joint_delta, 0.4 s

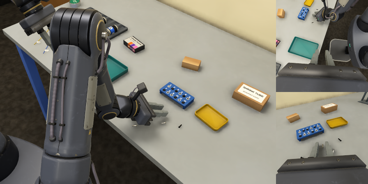R joints -39 55 -24 121 -115 50 -15, 514 -180 24, 72 -46 -52, -54 -84 0, 22. L joints -44 16 -55 100 27 73 73, 419 169 214, 2 -54 -84, -100 -3 0, 22. Torso joints 495. Camera -38 -455 740, 58 39 -71, 56 -83 -1

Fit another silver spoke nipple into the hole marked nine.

R497519504473564506479500
